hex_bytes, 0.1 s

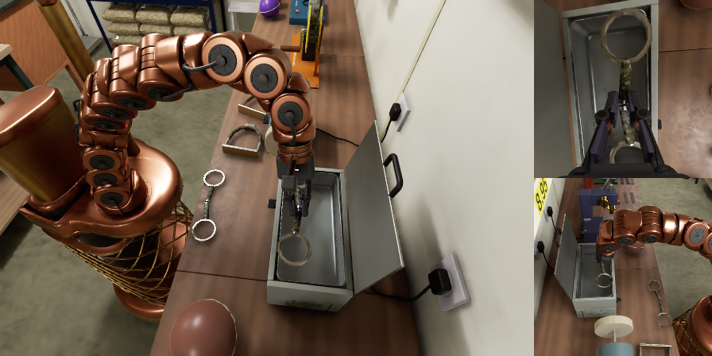R 70 514 310, 11 92 -38, -98 16 11, 14. Camera 714, 0 80 61, 100 0 0

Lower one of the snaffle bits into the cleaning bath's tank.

7F9758827800800800FFF
